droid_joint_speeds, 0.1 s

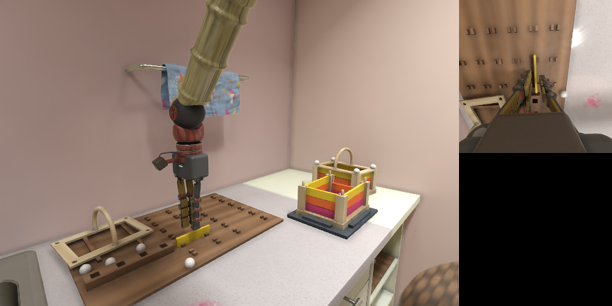R joints -3 25 33 82 0 40 88, 641 36 66, 0 0 -100, -99 -10 0, 18. Torso joints 329. Base. Camera 115 313 351, 78 -60 -18, -61 -79 -1

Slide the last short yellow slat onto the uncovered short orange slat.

[0.00, 0.12, 0.04, -0.06, 0.00, -0.11, 0.00, 0.86, 0.000, 0.000, 0.000, 0.00]
